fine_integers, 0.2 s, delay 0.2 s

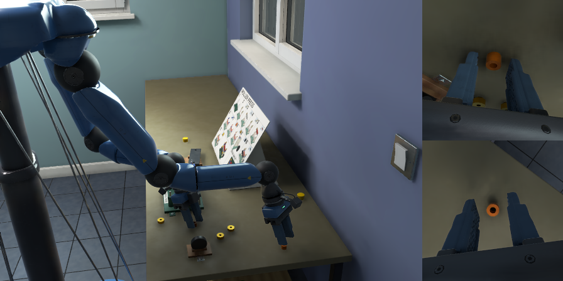R 585 -461 48, 15 -31 -94, -90 -44 0, 36. L 386 -204 20, 16 -30 -94, 90 45 1, 36. Base. Camera -76 -1279 868, 41 81 -42, 89 -46 -3
58524,-46078,4786,24788,-15546,4365,3587,38649,-20433,1955,14925,24070,-2551,3580,0,0,0

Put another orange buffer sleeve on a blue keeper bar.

58530,-46073,4777,24790,-15544,4363,3587,38660,-20431,1857,14923,24071,-2558,1280,2,-4,-3
